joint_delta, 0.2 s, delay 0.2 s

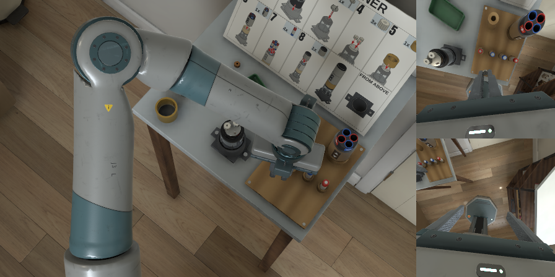R joints 126 20 -80 109 -50 98 -85, 398 -20 330, 0 0 -100, 0 -100 0, 128. L joints -37 131 30 122 112 -62 93, 495 342 90, 1 0 -100, 69 -73 1, 13. Torso joints 618. Camera 202 125 1253, 16 29 -94, 87 -50 -1

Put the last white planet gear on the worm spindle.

R499500499502499499500500 L639409407485514408600487 T501
